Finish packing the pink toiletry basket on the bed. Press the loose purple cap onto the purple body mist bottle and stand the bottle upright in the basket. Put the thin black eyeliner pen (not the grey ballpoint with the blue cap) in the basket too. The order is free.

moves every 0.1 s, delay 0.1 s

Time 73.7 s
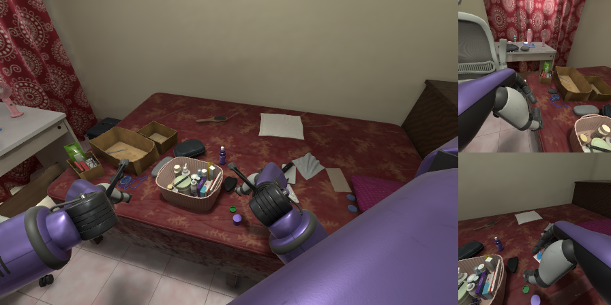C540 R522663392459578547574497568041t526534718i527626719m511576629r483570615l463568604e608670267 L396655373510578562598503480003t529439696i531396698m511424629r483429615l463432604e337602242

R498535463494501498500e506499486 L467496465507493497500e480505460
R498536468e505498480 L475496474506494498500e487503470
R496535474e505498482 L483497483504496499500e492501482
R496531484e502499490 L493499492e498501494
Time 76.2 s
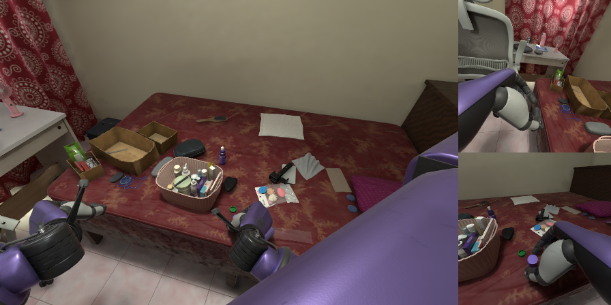C540 R514701379462582543575500566030t527543717i527622720m511576630r482570616l463568605e613668254 L381653360507570571599500490003t529439696i531396698m511424629r483429615l463432604e326604222

hold
hold
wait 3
R500498499
hold
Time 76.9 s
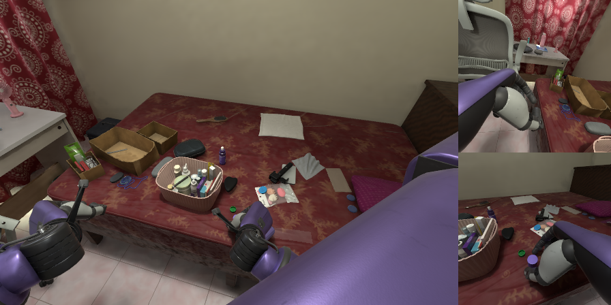C540 R514701378462582543575500566030t527543717i527622720m511576630r483571616l463568605e613668253 L381653360507570571599500490003t529439696i531396698m511424629r483429615l463432604e326604222

R501499499
hold
Rt500504500i500494499
hold
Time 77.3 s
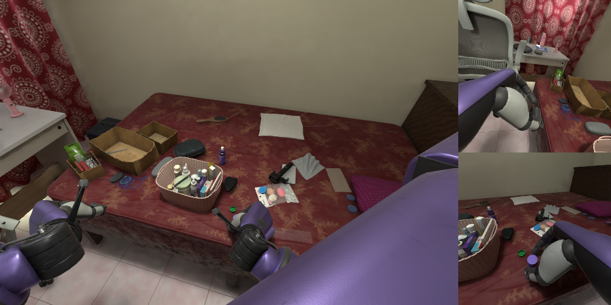C540 R514701378462582543575500566030t527543717i527622720m511576630r483571616l463568605e613668253 L381653360507570571599500490003t529439696i531396698m511424629r483429615l463432604e326604222

Ri499494500
Rt500503500
Rt499503500i499496500
Rt499503500i500494499
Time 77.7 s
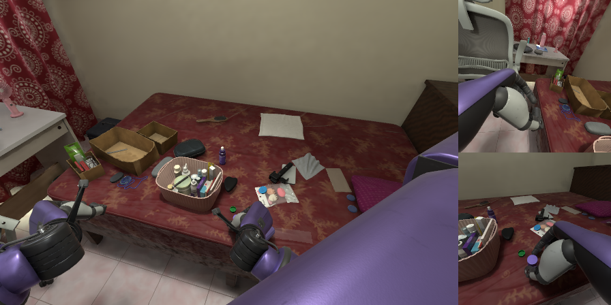C540 R514701378462582543575500566022t527548717i526616720m511576630r483571616l463568605e613668253 L381653360507570571599500490003t529439696i531396698m511424629r483429615l463432604e326604222

Rt500503500i500494500
Rt500503500i500495500
Rt500499500i499500500
Rt501512497i502488496m500500498r499500498l500500498
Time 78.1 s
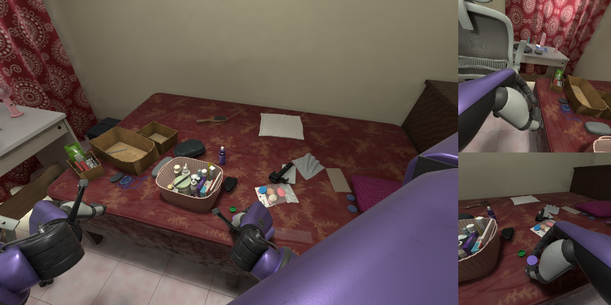C540 R514701378462582543575500566017t526550718i527611720m511576630r483571616l463568605e613668253 L381653360507570571599500490003t529439696i531396698m511424629r483429615l463432604e326604222

Rt502526493i504475492m500499494r500500495l500500495
Rt504537488i506465487r500500495l501501495
Rm500500494r500500495l502501496
Rt503537488m500500494r500501495l501501496
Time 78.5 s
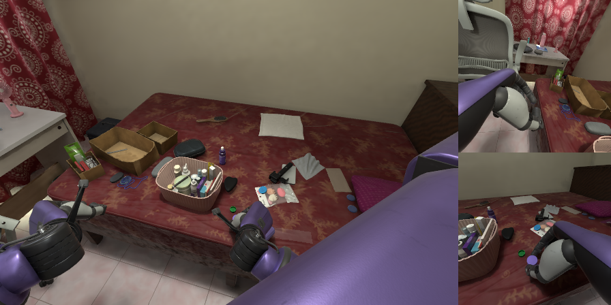C540 R514701378462582543575500566013t527552717i527608719m511575625r483570611l463569600e613668253 L381653360507570571599500490003t529439696i531396698m511424629r483429615l463432604e326604222

Rt503536488i506466487m500500494r500501495l501501496
Rm500500495r500501495l500501496
Rm500500495r499501495l500501496
R500494501m500500495r499501495l500501496
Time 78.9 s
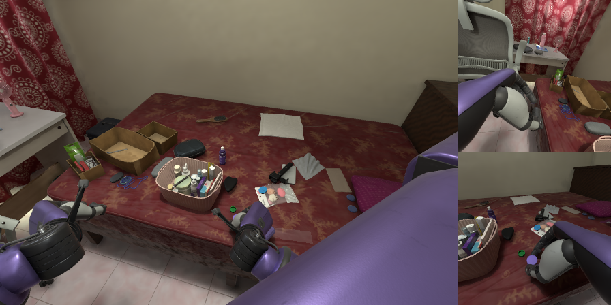C540 R514701378462582543575500566013t526553717i529608719m512576617r483571604l463571594e613668253 L381653360507570571599500490003t529439696i531396698m511424629r483429615l463432604e326604222

R499485505m500501495r499501496l500501496
R499473511500499500500m500501496r500502497l500501497e487505523
R498462516m500502497r500502498l500502498e483506531
R498456522e478506537
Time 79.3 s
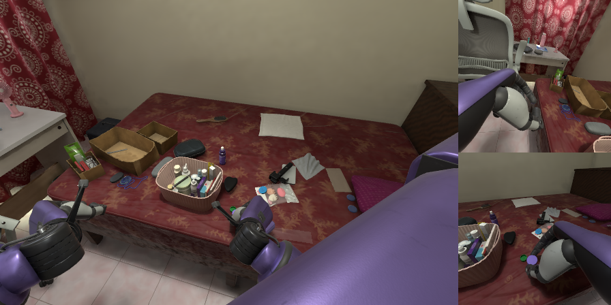C540 R513693382462582543575500567014t526553717i529609719m512577611r483573599l462572590e612668256 L381653360507570571599500490003t529439696i531396698m511424629r483429615l463432604e326604222

R497455527500499500500t504536488m500502499r499503498e473505541
R497459533e472504546
R496465539500499500500e472501549 L501500500
R495471544500499500500e474498550
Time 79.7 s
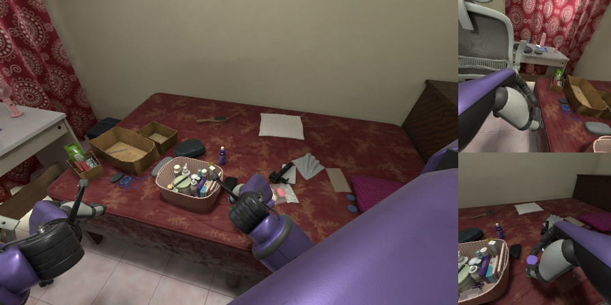C540 R512675394461582542574500567015t526553717i529609719m512579610r482575598l461574589e604670271 L381653360507570571599500490003t529439696i531396698m511424629r483429615l463432604e326604222

R494479548501498500500e477496548
R495487550e481495545
R496493551e483493541
R496496552502500500500e485492538
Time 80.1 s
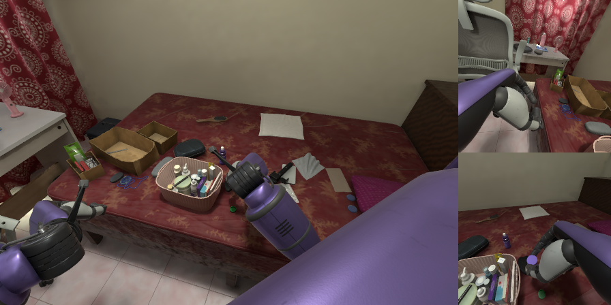C540 R509668415461583540572501569015t526553717i529609719m512579610r482575598l461574589e595669290 L381653360507570571599500490003t529439696i531396698m511424629r483429615l463432604e326604222

R495498552502499500500e486490537
R495499551e486490536
R495499551e486489534
R496499551502500501500e486488534
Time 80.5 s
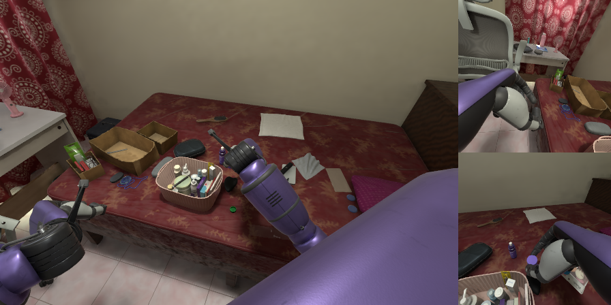C540 R507668438460583539571501570015t526553717i529609719m512579610r482575598l461574589e590665306 L381653360507570571599500490003t529439696i531396698m511424629r483429615l463432604e326604222

R496499552e486486533
R496499550503500501500e486485532
R496499547503500500500
R497499539503500500500
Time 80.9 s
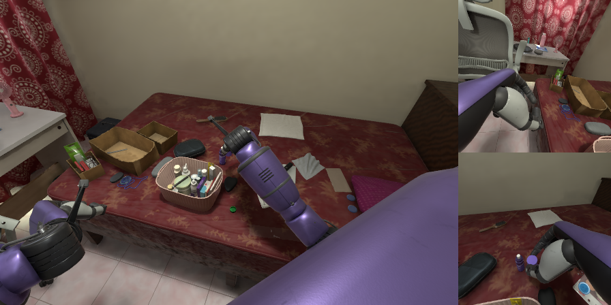C540 R504668460460583539571501571015t526553717i529609719m512579610r482575598l461574589e584659320 L381653360507570571599500490003t529439696i531396698m511424629r483429615l463432604e326604222

R498499528t505536488
R499499515
hold
hold
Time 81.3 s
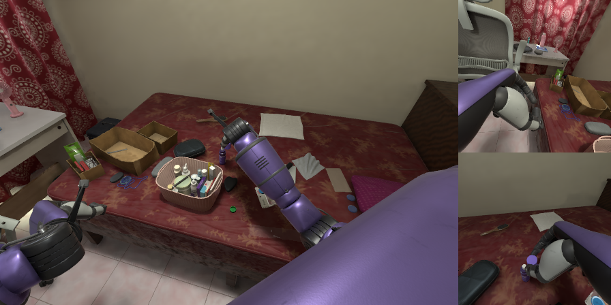C540 R503668471459583539570501571015t527553717i529608719m512579610r482575598l461574589e581655328 L381653360507570571599500490003t529439696i531396698m511424629r483429615l463432604e326604222

hold
R500500499
R496499502
R490499506
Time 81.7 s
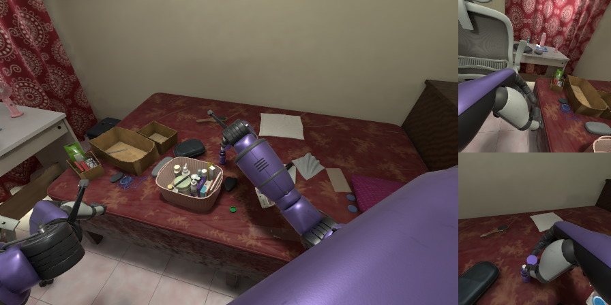C540 R503668471460582541571500571015t527553717i529608719m512579610r482575598l461574589e581655327 L381653360507570571599500490003t529439696i531396698m511424629r483429615l463432604e326604222

R485501508
R485503508e484491513
R489506506
R496510504
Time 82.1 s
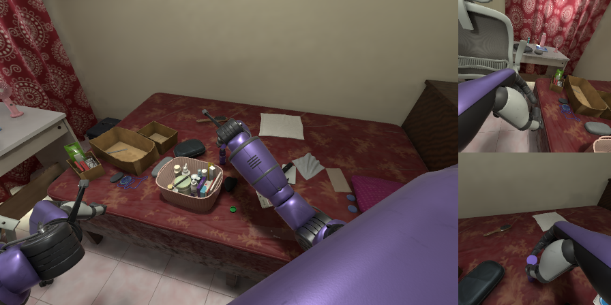C540 R497669475460582540571500571015t527553717i529608719m512579610r482575598l461574589e576654330 L381653360507570571599500490003t529439696i531396698m511424629r483429615l463432604e326604222

R499513500
R501512499
R501508498
hold
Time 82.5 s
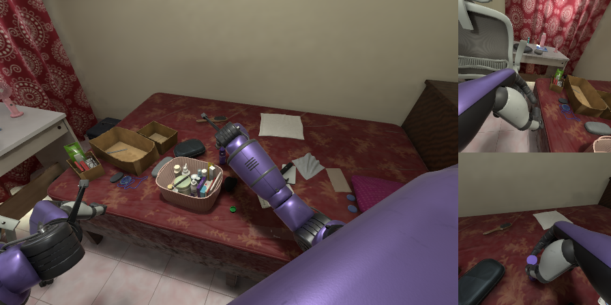C540 R496675476460582540571500571015t527553717i529608719m512579610r482575598l461574589e575654329 L381653360507570571599500490003t529439696i531396698m511424629r483429615l463432604e326604222

hold
hold
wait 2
R500501500
R501503500
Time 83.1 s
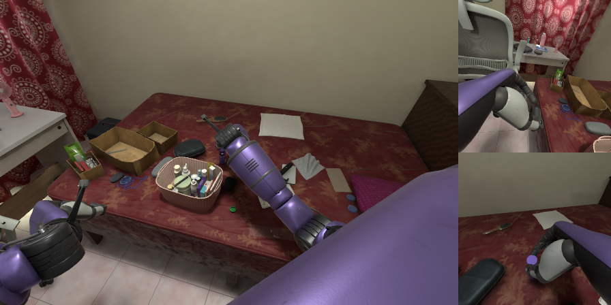C540 R496675475460582541571500571015t527553717i529608719m512579610r482575598l461574589e576654329 L381653360507570571599500490003t529439696i531396698m511424629r483429615l463432604e326604222

R501505500
R501504499
R501505499
R500507499
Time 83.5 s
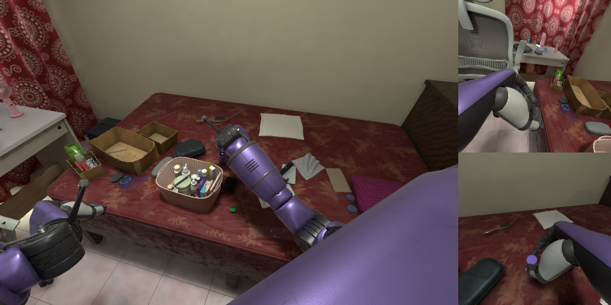C540 R496676476459582541571500571015t528553717i529609719m512579610r482575598l461574589e576654329 L381653360507570571599500490003t529439696i531396698m511424629r483429615l463432604e326604222

R500509499
R500510498
R501511498
R500512499
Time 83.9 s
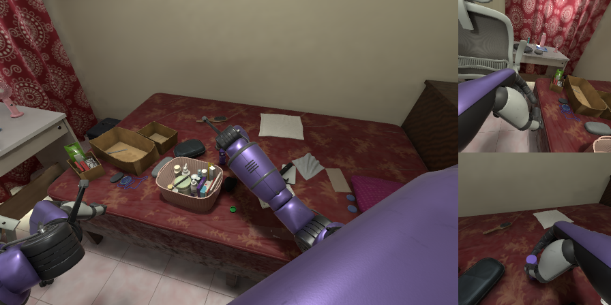C540 R496677476459582541571500571014t532553717i529609719m512579610r482575598l461574589e576655328 L381653360507570571599500490003t529439696i531396698m511424629r483429615l463432604e326604222

R500514499
R500509499
hold
R500509499t498535488
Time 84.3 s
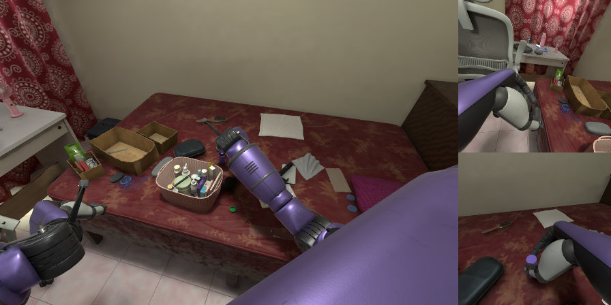C540 R496679476459581541571500571015t532553717i529609719m512579610r482575598l461574589e576655328 L381653360507570571599500490003t529439696i531396698m511424629r483429615l463432604e326604222

hold
hold
R500500498
R500490497e495494510
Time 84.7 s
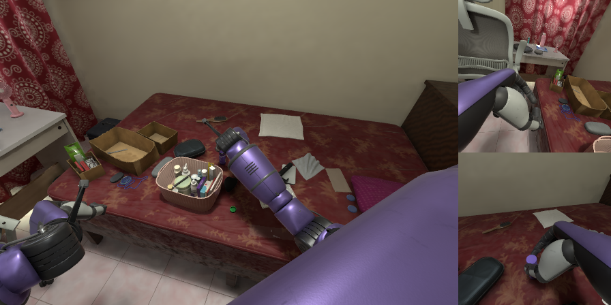C540 R496679476459581541571499571015t531553717i529609719m512579610r482575598l461574589e576655328 L381653360507570571599500490003t529439696i531396698m511424629r483429615l463432604e326604222

R498477494
R496463490500501500500
R494454485
R493452483499501500500e485489515
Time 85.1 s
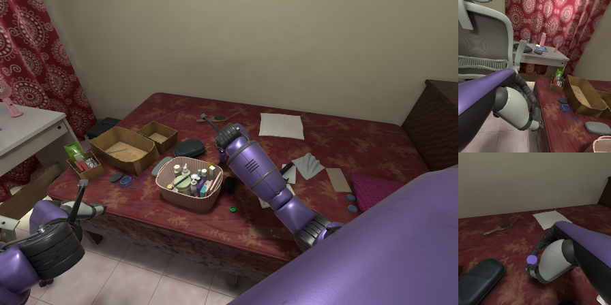C540 R495671473459581542571500570015t527553717i528609719m512579610r482575598l461574589e575654328 L381653360507570571599500490003t529439696i531396698m511424629r483429615l463432604e326604222

R492452480499502499500e496484525
R492453477499502499500e495484525
R489458471499501499500e486489515
R486466464498501500500e480494505
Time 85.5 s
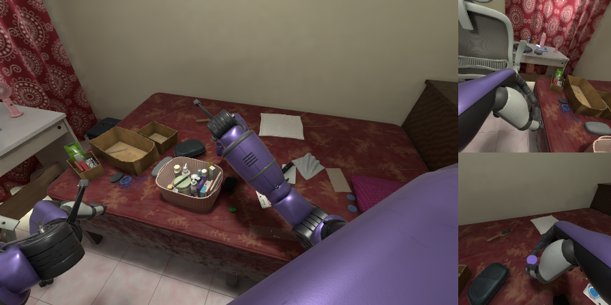C540 R492651465461581544574499567015t527553717i528609719m512579610r482575598l461574589e574651334 L381653360507570571599500490003t529439696i531396698m511424629r483429615l463432604e326604222

R484474458498501500500
R482482455499501500500
R482490452499501499500
R481496451498501499500e481504488
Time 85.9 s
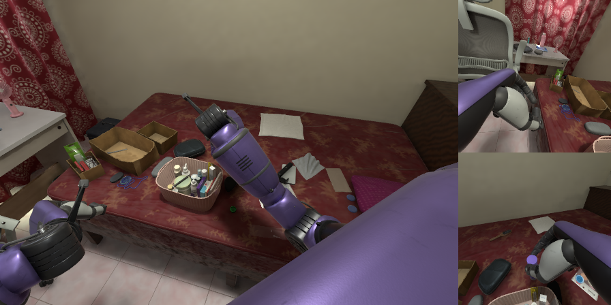C540 R486640448462581545576499565015t527553717i528609719m512579610r482575598l461574589e567652331 L381653360507570571599500490003t529439696i531396698m511424629r483429615l463432604e326604222

R482500451498501500500e482505487
R482503451498501500500e482506484
R481504450498501500500e479507479
R481503451498501500500e474507474
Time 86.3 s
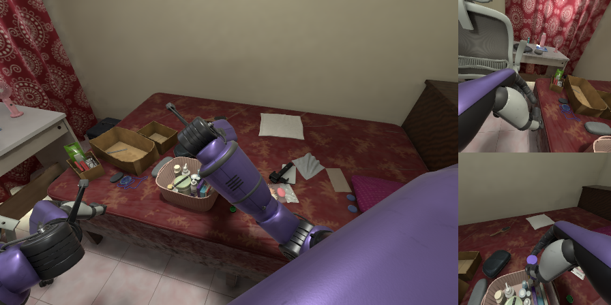C540 R479639427463581546577499563015t527553717i528609719m512579610r482575598l461574589e562655324 L381653360507570571599500490003t529439696i531396698m511424629r483429615l463432604e326604222

R483503452498501499500
R484503457499501499500
R487503467
R492502478498500500500
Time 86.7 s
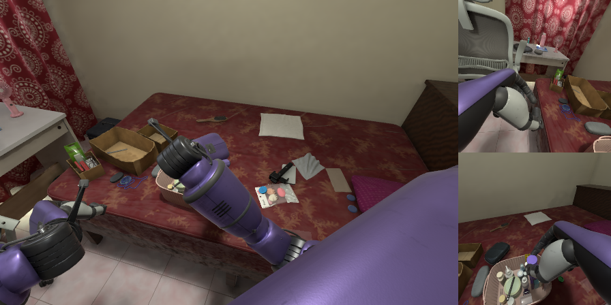C540 R471641407465581547579499561015t527553717i528609719m512579610r482575598l461574589e554659312 L381653360507570571599500490003t529439696i531396698m511424629r483429615l463432604e326604222

R496500489
hold
Re493498499
R501499499499500500500
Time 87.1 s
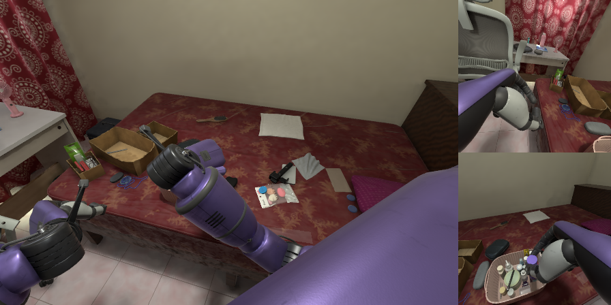C540 R469642402465581546579499561015t527553717i528609719m512579610r482575598l461574589e552660309 L381653360507570571599500490003t529439696i531396698m511424629r483429615l463432604e326604222

hold
hold
hold
R502509498
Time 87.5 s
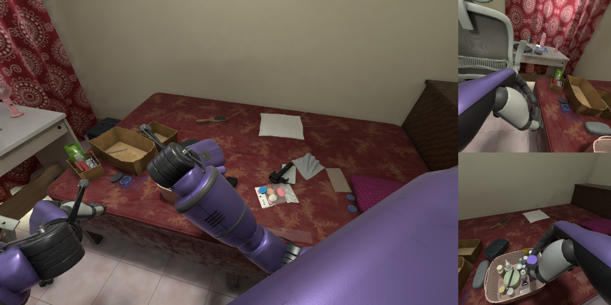C540 R469642402465582545579500561015t527553717i528609719m512579610r482575598l461574589e551660308 L381653360507570571599500490003t529439696i531396698m511424629r483429615l463432604e326604222

R504520497
R504528497
R503529498e515507490
R502529498e514506492
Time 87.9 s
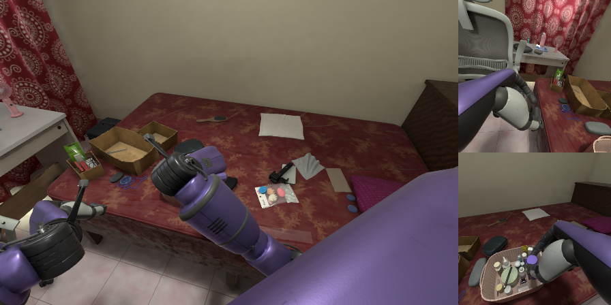C540 R470651401465582545579500561015t527553717i528609719m512579610r482575598l461574589e555663304 L381653360507570571599500490003t529439696i531396698m511424629r483429615l463432604e326604222

R502529498e511505491
R501529498e509505491
R500529499e508504492
R501527499e507503493
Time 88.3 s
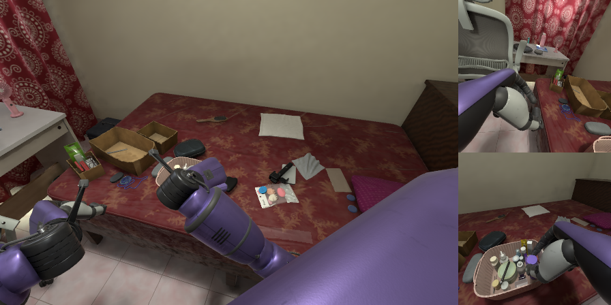C540 R470664401465582545579500561015t527553717i528609719m512579610r482575598l461574589e561665299 L381653360507570571599500490003t529439696i531396698m511424629r483429615l463432604e326604222

R501523499e506502495
R501519498t504535488e504501497
R501516499
R501513499
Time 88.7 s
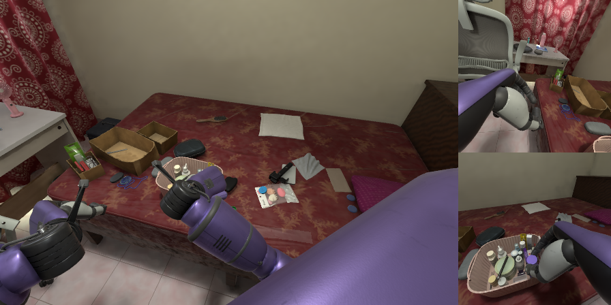C540 R470674401465582546579500561015t528553717i528609719m512579610r482575598l461574589e565667296 L381653360507570571599500490003t529439696i531396698m511424629r483429615l463432604e326604222

R501510499
R500504499
hold
hold
hold
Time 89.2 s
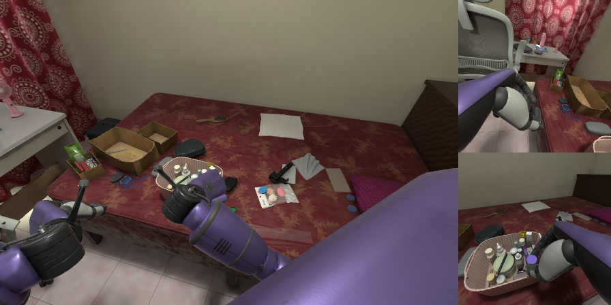C540 R470678401465582546579500561015t528553717i529609719m512579610r482575598l461574589e567668294 L381653360507570571599500490003t529439696i531396698m511424629r483429615l463432604e326604222

R501499499
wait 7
Rt502525493i503475492
Rt500507498i500493498l501500500
Rt500499500i500501500l500500501
Rt500498500i500502500l500500501
Rt500497500i500503500l501500500
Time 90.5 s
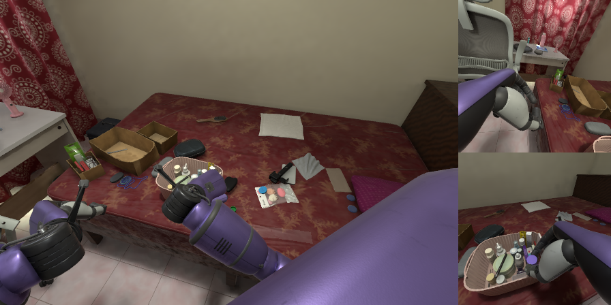C540 R470678401465582546579500561018t528551717i528611719m512579610r482575598l461574589e567668294 L381653360507570571599500490003t529439696i531396698m511424629r483429615l463432604e326604222

Rt500497500i500503500l501500500
hold
hold
R501497499
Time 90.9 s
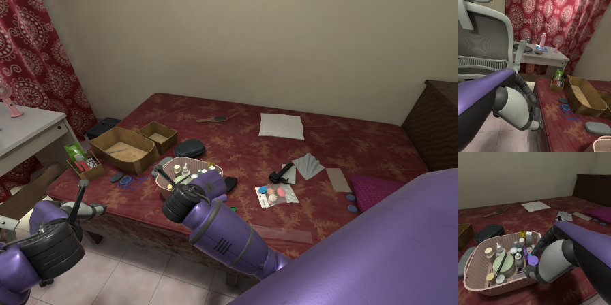C540 R470678401465582545579500561022t528548717i528614719m512579610r482576598l461574589e567668294 L381653360507570571599500490003t529439696i531396698m511424629r483429615l463432604e326604222

R500489500
R500479500
R501466500501499501500e491495513
R505460502502498502500i500501500m500499504r500499503l501499502e495495516
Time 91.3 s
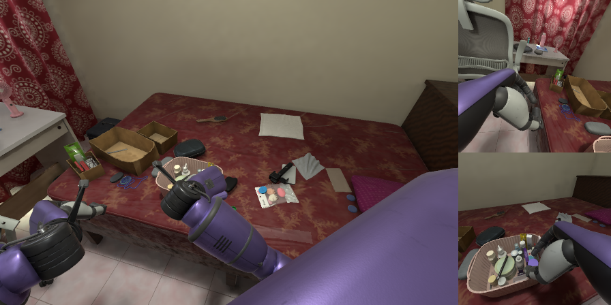C540 R470672401465582546579500561023t528548717i528614719m512579610r482576598l461574589e565667295 L381653360507570571599500490003t529439696i531396698m511424629r483429615l463432604e326604222

R516461509503498503500t499499500i499502500m500497511r501496506l501497505e504496517
R528467517503499503500m499497513r500496512l502496510e515497517
R537476524503499503500i499502500m499499511r500499508l501498505e526498515
R542484527504498502500i499501500m499500509r500499505l502497505e533499513
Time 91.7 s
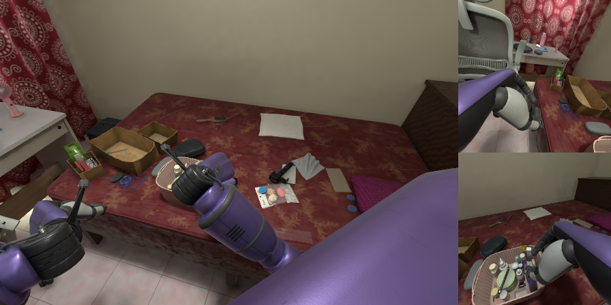C540 R478656406460578548578501563023t527547717i527616719m511576622r483571607l462570597e569666300 L381653360507570571599500490003t529439696i531396698m511424629r483429615l463432604e326604222

R544488527504499502500t499500500m500500504r500500504l501498505e536499511
R544489526504499502500m500501504e535498509
R544488526504500502500t499500501r500500504e535496508
R543488526504500502500r500499503l500501502e533495508
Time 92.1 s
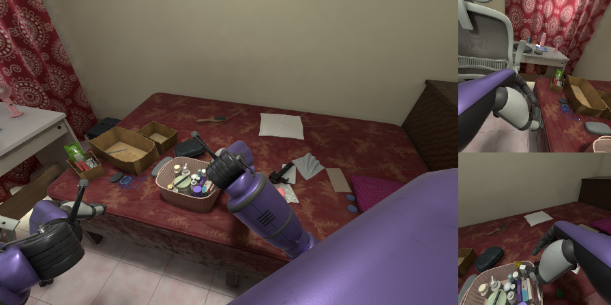C540 R496651418456575549575501566024t527547717i527618719m511576628r483571613l463568602e585666304 L381653360507570571599500490003t529439696i531396698m511424629r483429615l463432604e326604222

R542489525504500502500m500500501e531494507
R538491523503500502500e527495507
R529492517503501501500e518495506
R519495511
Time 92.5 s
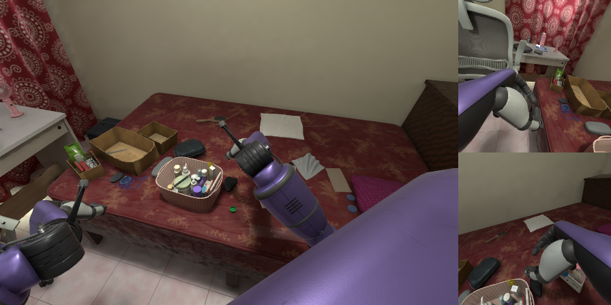C540 R512647429452572551574502568024t526547718i527618719m511576630r483570615l462568604e601664306 L381653360507570571599500490003t529439696i531396698m511424629r483429615l463432604e326604222

R509497504 L500499499
hold
R501500499
R500500499501501500500
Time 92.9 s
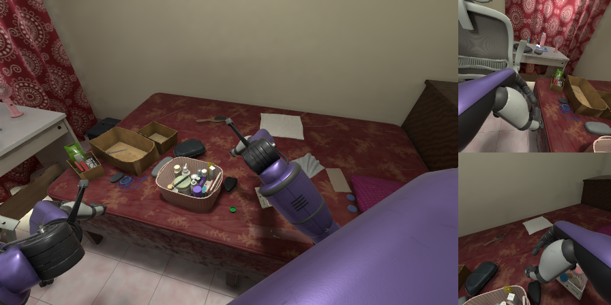C540 R516646431453571552574500567024t526547718i527618719m511576630r483570615l462568604e604663306 L381653360507570571599500490003t529439696i531396698m511424629r483429615l463432604e326604222

hold
hold
hold
hold
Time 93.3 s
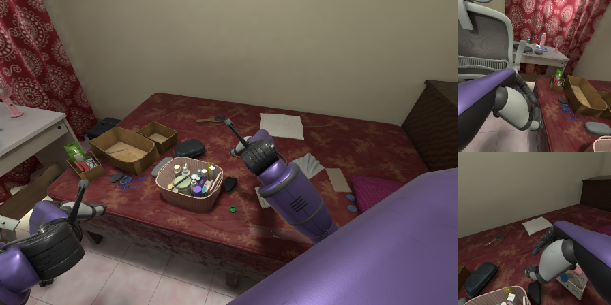C540 R515646431453571553575500567024t526547718i527618719m511576630r483570615l462568604e604663306 L381653360507570571599500490003t529439696i531396698m511424629r483429615l463432604e326604222

hold
hold
hold
hold
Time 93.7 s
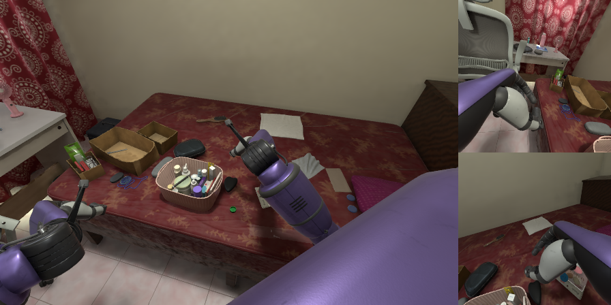C540 R516646431453571553575500566024t526547718i527618719m511576630r483570615l462568604e604663306 L381653360507570571599500490003t529439696i531396698m511424629r483429615l463432604e326604222

hold
hold
hold
hold
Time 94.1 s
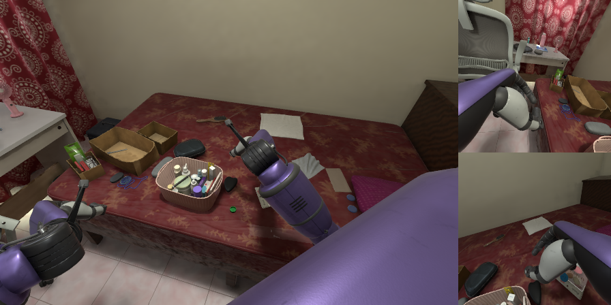C540 R516646431453571553575500566024t526547718i527618719m511576630r483570615l462568604e604663306 L381653360507570571599500490003t529439696i531396698m511424629r483429615l463432604e326604222

done
